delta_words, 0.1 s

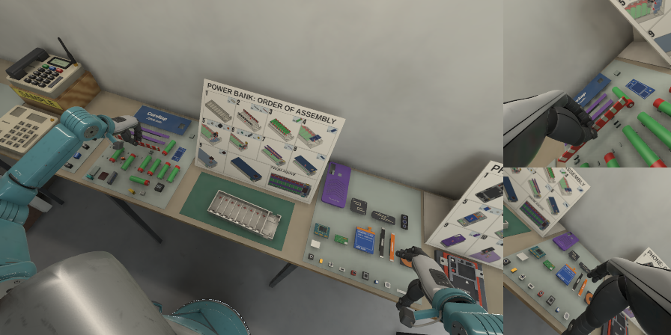R 381 613 76, 0 100 0, 33 0 94, 96, tips 15 -12 123, 21 106 124, 4 106 125. L -364 701 518, -1 100 0, -33 0 -94, 0, tips 15 -41 125, 20 -54 125, 5 -54 125. Base. Camera 1620, 4 86 52, 100 -5 0

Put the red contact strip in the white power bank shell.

R right 0t500500500 L right 44 up 11 near 25 cw 1t502479491i500511496m500508496 B500500500
